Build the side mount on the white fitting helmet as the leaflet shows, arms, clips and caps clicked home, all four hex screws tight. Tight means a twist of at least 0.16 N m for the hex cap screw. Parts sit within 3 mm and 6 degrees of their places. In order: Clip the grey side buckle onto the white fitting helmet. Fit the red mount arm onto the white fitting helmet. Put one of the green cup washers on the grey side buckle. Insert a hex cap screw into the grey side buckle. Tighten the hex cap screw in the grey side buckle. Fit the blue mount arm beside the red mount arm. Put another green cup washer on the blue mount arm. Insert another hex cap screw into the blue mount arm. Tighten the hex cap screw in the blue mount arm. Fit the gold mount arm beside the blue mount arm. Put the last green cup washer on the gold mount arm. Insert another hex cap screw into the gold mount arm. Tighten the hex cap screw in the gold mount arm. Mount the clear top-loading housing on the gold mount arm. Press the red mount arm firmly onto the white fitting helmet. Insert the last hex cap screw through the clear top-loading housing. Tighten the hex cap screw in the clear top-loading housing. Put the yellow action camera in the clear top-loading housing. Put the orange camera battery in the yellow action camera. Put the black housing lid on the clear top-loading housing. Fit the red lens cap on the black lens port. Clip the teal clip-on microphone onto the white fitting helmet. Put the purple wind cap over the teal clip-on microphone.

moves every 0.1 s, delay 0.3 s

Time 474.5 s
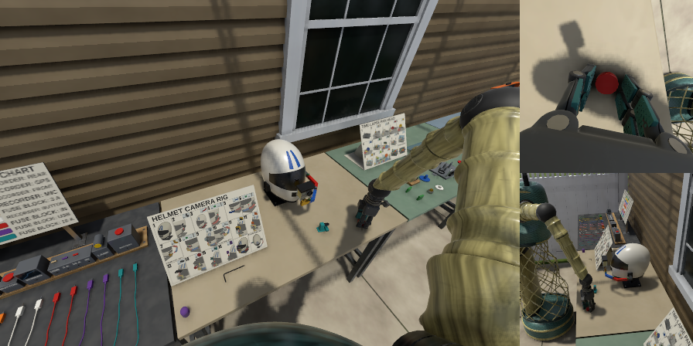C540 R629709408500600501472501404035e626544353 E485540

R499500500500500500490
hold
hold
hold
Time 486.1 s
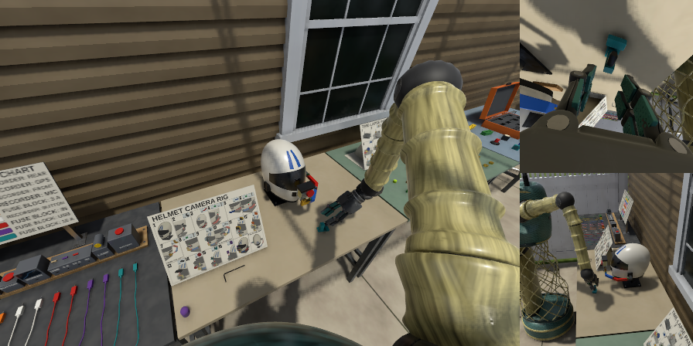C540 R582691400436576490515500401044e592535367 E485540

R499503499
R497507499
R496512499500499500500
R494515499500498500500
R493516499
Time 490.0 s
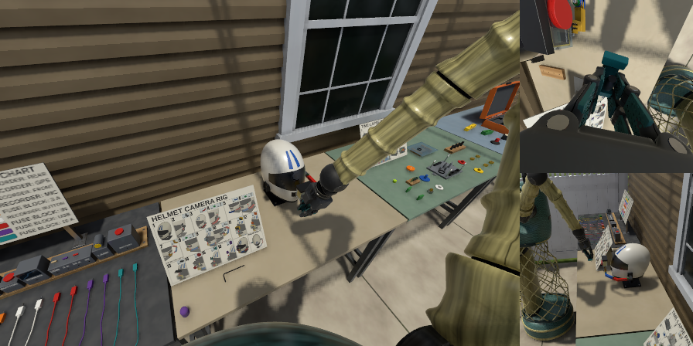C540 R543652381482595526524530408017e604493336 E485540

R464477534505502484500e423483508
R461482539504501483500e422493511
R459489544503501482500e422505515
R460497547503501482500e426517520
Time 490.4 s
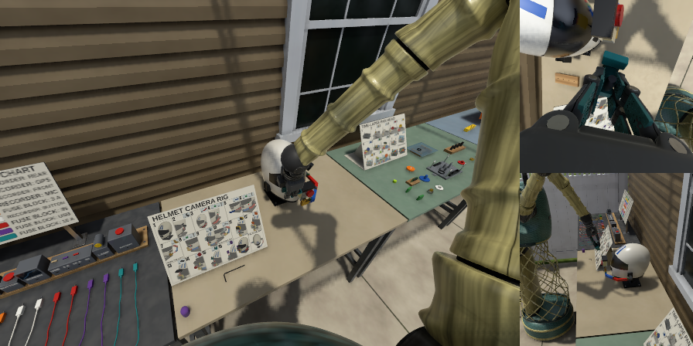C540 R530638390504594535529532410017e583484338 E485540

R464507548502501483500e432528523
R468516548500501484500e436537526
R469524546500500484500e440546527
R472531543499500485500e445553526
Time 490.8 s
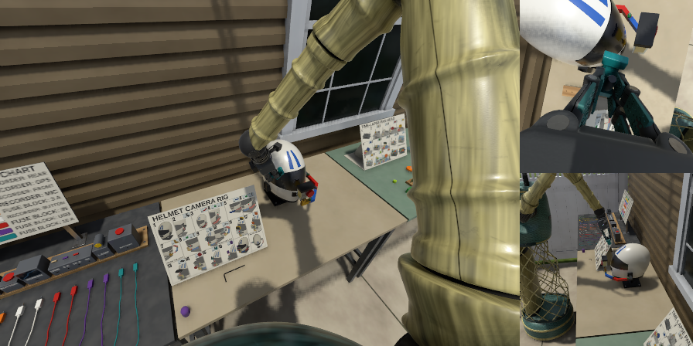C540 R512631411533586539536527411017e551486345 E485540

R475537541499500486500e450560524
R478542539498499487500e456566523
R481544534498499488500e462566519
R485540528499499490500
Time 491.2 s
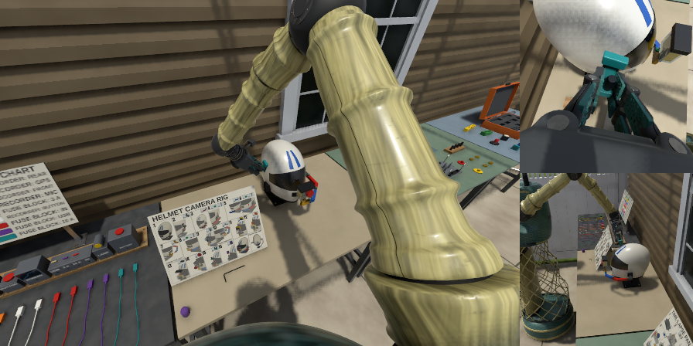C540 R499640428551578537540517410017e525506356 E485540

R489533522499499493500
R493523515499499495500
R497513509500499497500
R501505505
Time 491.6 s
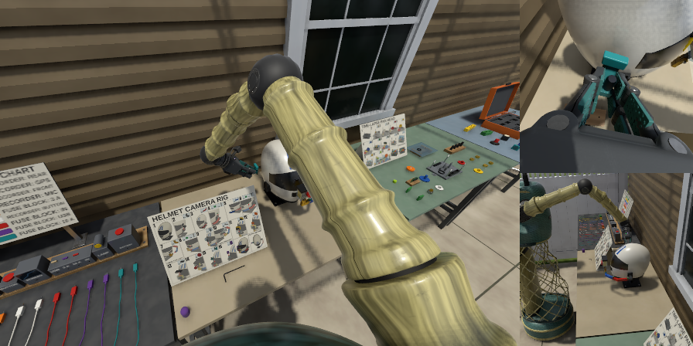C540 R490658444565568533541504409017e507535364 E485540

hold
hold
hold
hold
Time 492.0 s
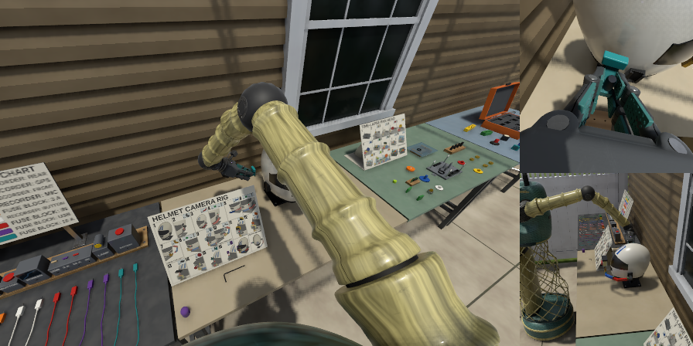C540 R487667449570564532542500409017e503546366 E485540

hold
R501500500
hold
hold
hold
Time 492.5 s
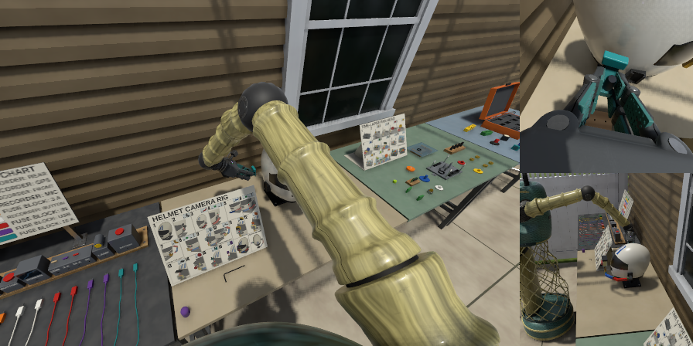C540 R487667450569564532542501409017e503546366 E485540

R503500498
R507500494
R512500490
R516500487499500500500e510489501
R517501485e512488501
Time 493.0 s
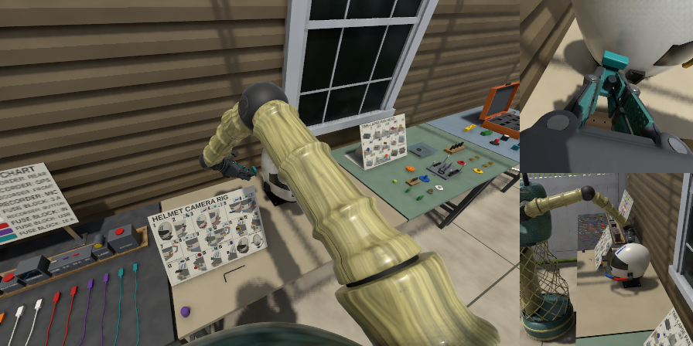C540 R488667449569564532542501409017e503545366 E485540

R518501485499501499500
R518501485
R516502486
R513502489
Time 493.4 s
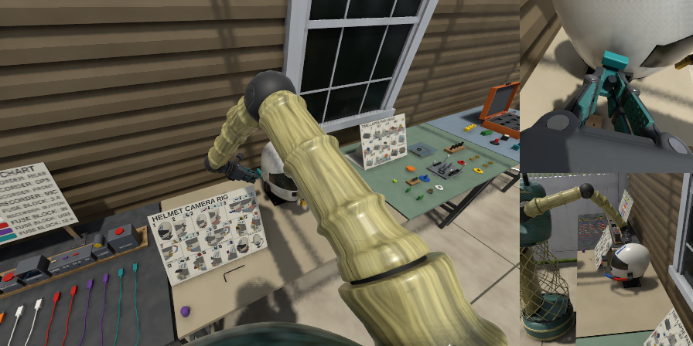C540 R495667444569564532542500409017e507540366 E485540

R509503492
R505503496
R501503499
hold
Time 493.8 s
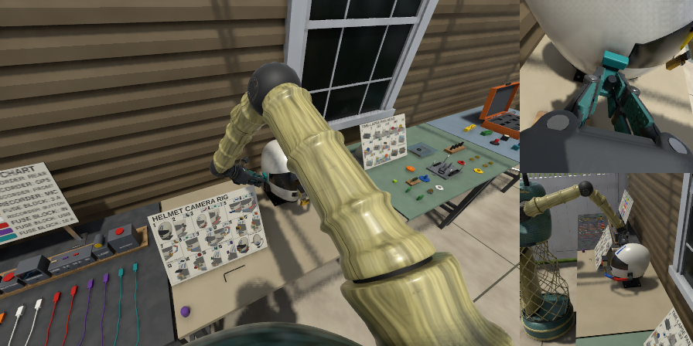C540 R501668439570564532542499409017e509536366 E485540

hold
hold
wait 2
R499500499
hold
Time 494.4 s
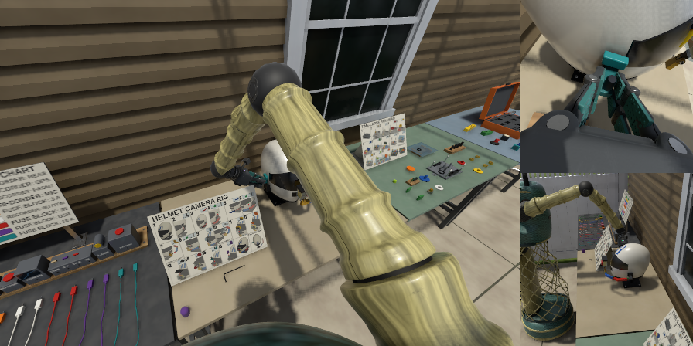C540 R502669438570564531542499409017e509536366 E485540

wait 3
R500502500
R500503499
R500504499
R500505500
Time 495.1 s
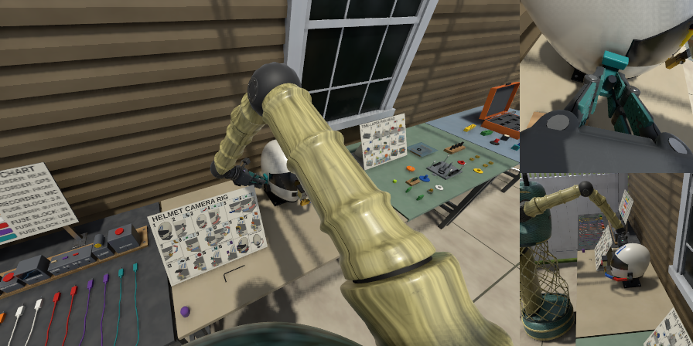C540 R502669437570564531542499409017e509536365 E485540

R500506500e502506503
R500505500
R500504500
hold
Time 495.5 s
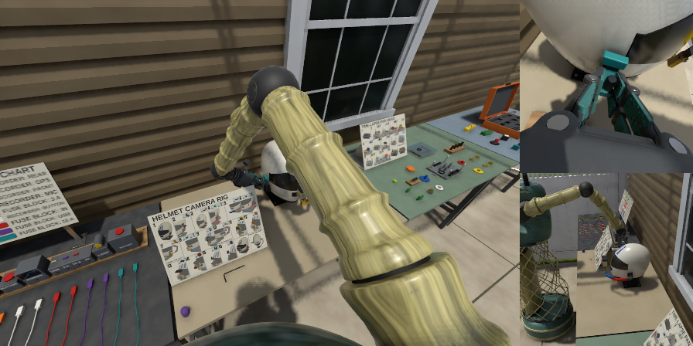C540 R502671438570564531542499409017e508537366 E485540

R500500499
hold
hold
R500503500
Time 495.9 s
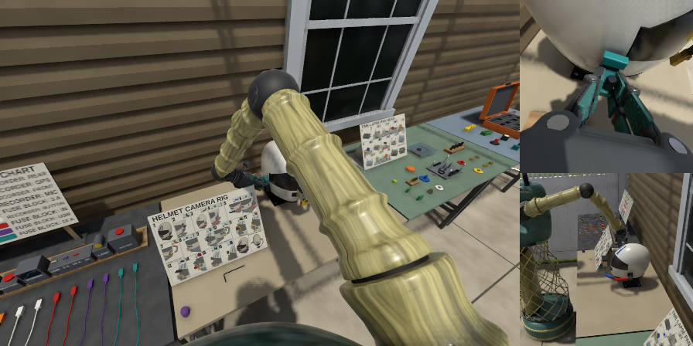C540 R502673437570564531542499409017e509539367 E485540

R500506500
R500510500
R500512499
R500511499
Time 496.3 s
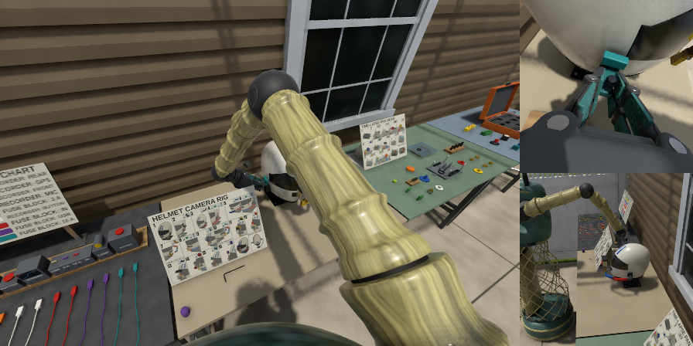C540 R502674438570564531542499409017e509539367 E485540

R500509500
R500508499499500501500
R500507499
R500508499499500502500
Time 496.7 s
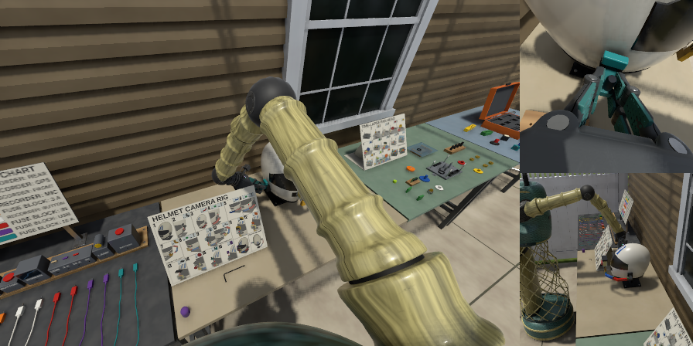C540 R502679437570564531541499409017e507543367 E485540

R500509500
R500509499
R500508499
R500503499499500501500
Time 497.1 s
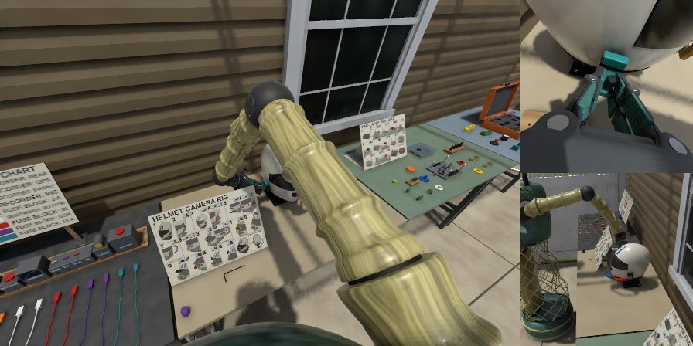C540 R502680438570564532542499409017e507545368 E485540

R500498499500500500500e503498501
R500497499
R500497499500500499500
R500497499500500499500
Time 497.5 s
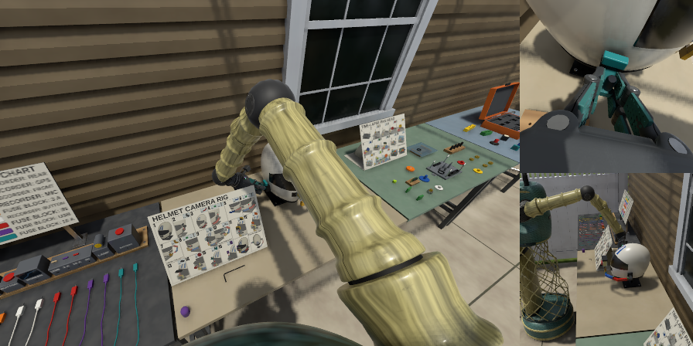C540 R502680438570564531542499409017e507544368 E485540

hold
hold
R500499499
R500500499500500499517
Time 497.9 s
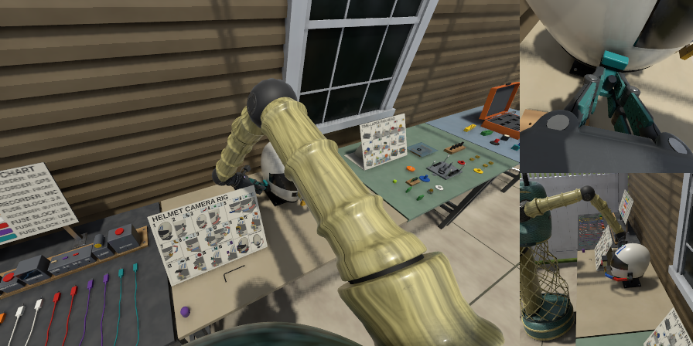C540 R502680437570564531542499409017e508544368 E485540

hold
hold
hold
hold
R497497499
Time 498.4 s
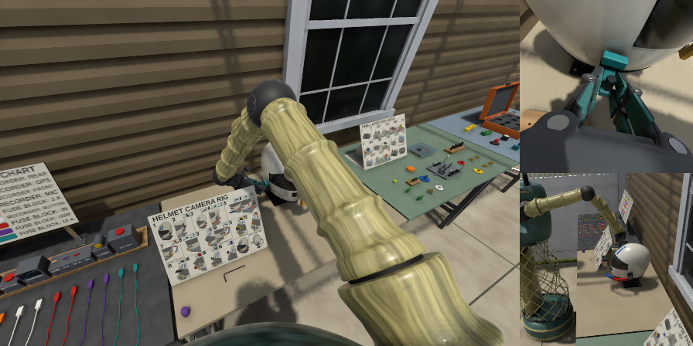C540 R502680437570564531542499409022e508545368 E485540

R493494497
R488489494
R483485492
R478478490499500500500
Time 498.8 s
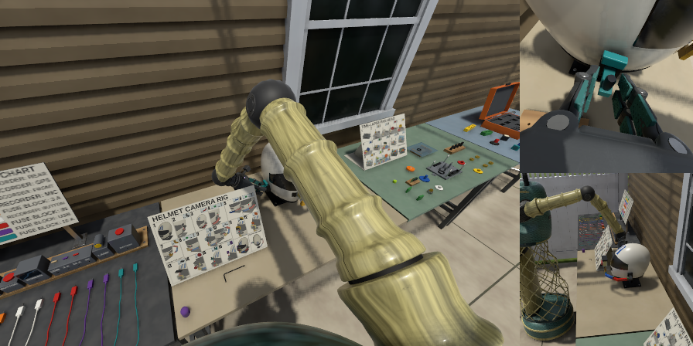C540 R501679437570564531542499409034e507544368 E485540

R475472490498499501500e496481492
R472465490497498501500e499476491
R471461491496497502500e500473490
R469456490494496502500e503470489
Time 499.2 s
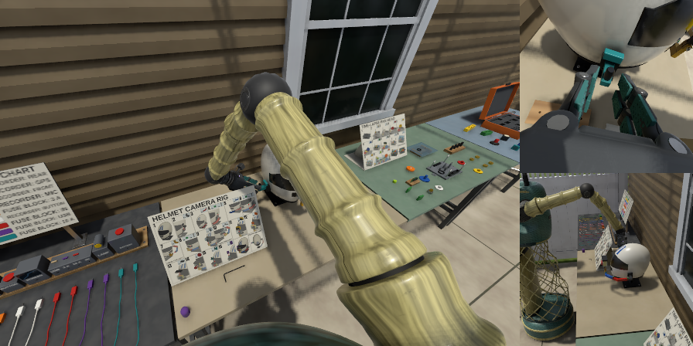C540 R494673434570564531542498409034e504539365 E485540

R469454487492495503515e506469489
R470453484491493504500e509467488
R471453479491492504500e512466488
R473458471490492505500
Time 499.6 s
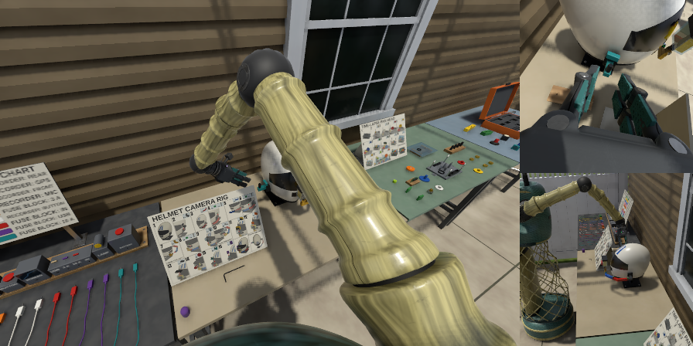C540 R481656430567568531547494412034e504527360 E485540

R476464465489491506500
R480473457488490506500
R485482451488490507500e526477493
R489494446488490508500e527483497
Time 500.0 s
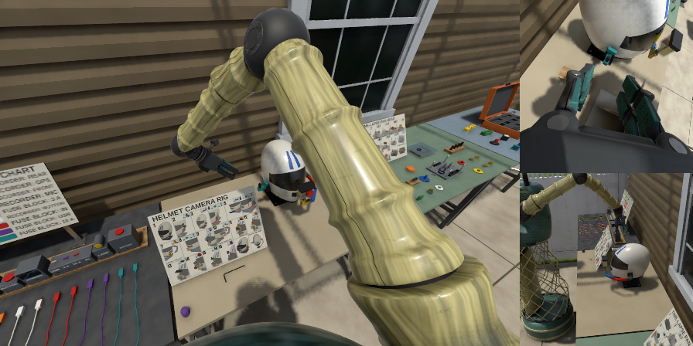C540 R468636420558576528557486419049e509512355 E485540

R493504443488490508500e525488499
R495514443490491507500e519494502
R495521445491492507500e514500505
R496527446491492507500e510505507
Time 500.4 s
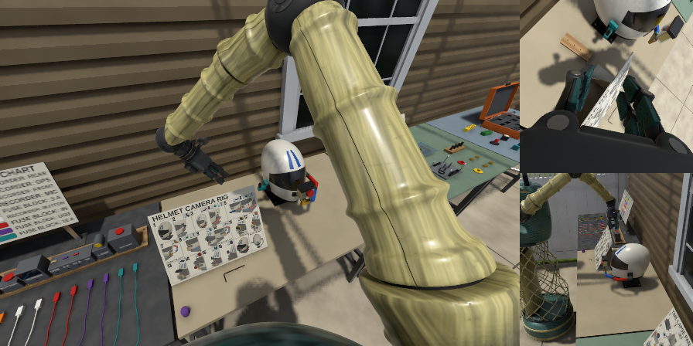C540 R461627400545586523571481433049e519501351 E485540

R496531447492492507500e505509507
R495534449493493507500e499512508
R493537450493494507500e494515509
R491539451493494507500e488518509
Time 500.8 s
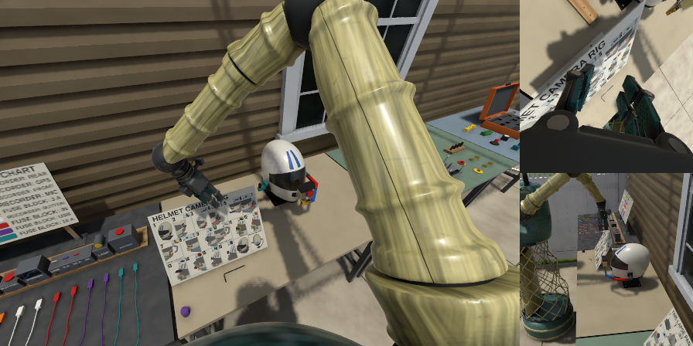C540 R458635375533593517582481446049e525500352 E485540

R490539453494494507500e483520508
R488540456495495507500e478523508
R486541456495495506500e473526506
R483541458495495506500e470528504
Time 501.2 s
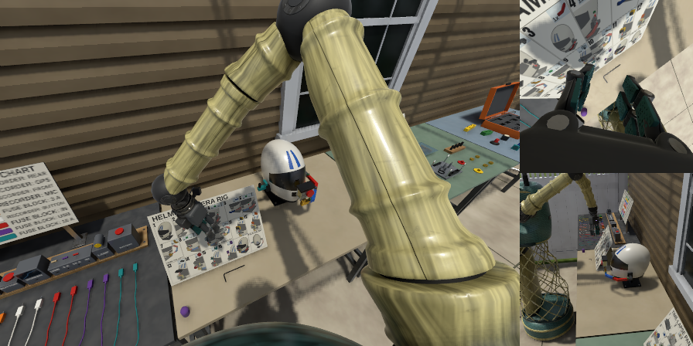C540 R455650354522597511589485456049e521505354 E485540

R481542459496495507500e467529502
R479542461496495507500e464531500
R477541462496495506500e463533498
R478536467497496506500e467531497
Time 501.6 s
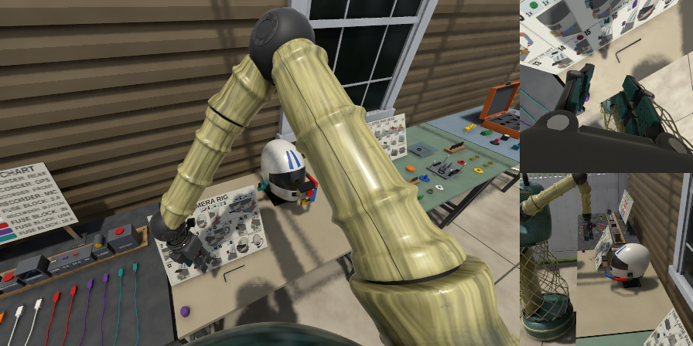C540 R449668335513599506593490464049e509515356 E485540

R480531473498497505500e481535505
R485523481498498504500e496537512
R492514489499499503500e501525509
R496506495
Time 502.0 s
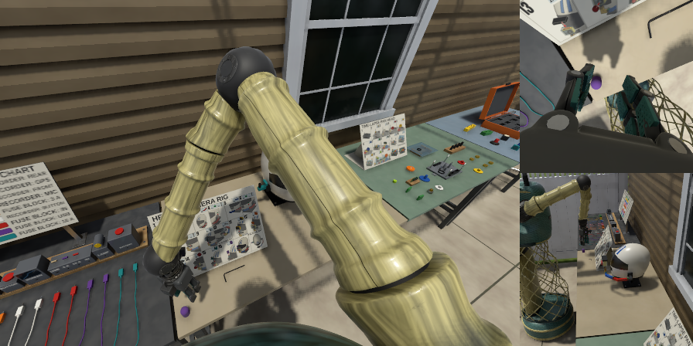C540 R439685319504600502596497471049e493529355 E485540

R498502497
hold
hold
hold
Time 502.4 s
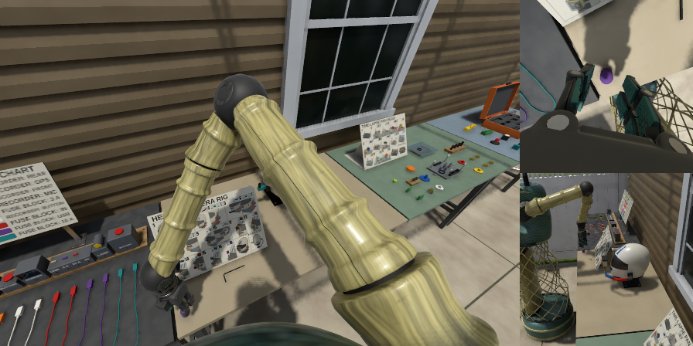C540 R434692313500600500596500473049e491540358 E485540

hold
R500500500
hold
R501500501
